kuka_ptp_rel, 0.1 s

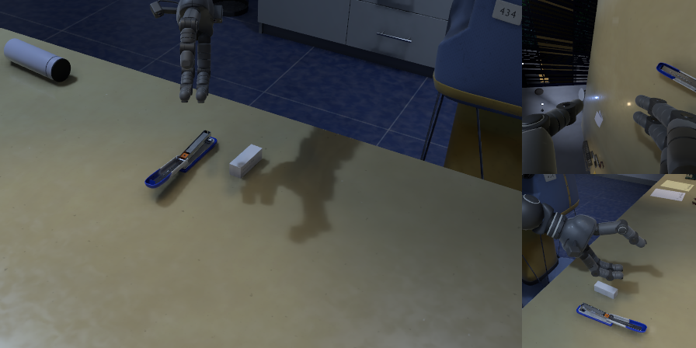R joints 0 89 15 120 -42 2 -83, 763 -482 239, 78 41 -47, -42 -20 -88, 86, tips 0 -55 177, 15 53 178, -15 53 178. Torso joints 456. Camera 1657 135 843, -71 -37 -60, -48 88 3

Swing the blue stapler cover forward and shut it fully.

PTP_REL {A1 -1.00, A2 2.80, A3 -0.94, A4 -0.19, A5 0.66, A6 -0.60, A7 -6.43}
GRIP(86.2)
